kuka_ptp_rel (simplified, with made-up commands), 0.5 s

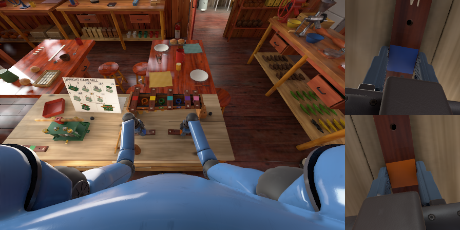R joints -12 9 81 11 -87 -75, 484 -81 817, 1 20 -98, 100 -4 0, 42. L joints 10 9 81 12 -92 -98, 485 237 818, 1 -21 -98, -100 -3 0, 42. Torso joints 762. Base. Head 0 57. Camera 100 0 1674, 54 0 -84, 0 -100 0

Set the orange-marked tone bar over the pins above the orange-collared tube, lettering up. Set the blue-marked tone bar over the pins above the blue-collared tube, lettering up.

R: PTP_REL {A1 0.12, A2 -0.41, A3 3.58, A4 -0.03, A5 -3.08, A6 0.75}
R: GRIP(31.5)
L: PTP_REL {A1 -0.06, A2 -0.34, A3 3.32, A4 0.05, A5 -2.88, A6 0.69}
L: GRIP(31.8)
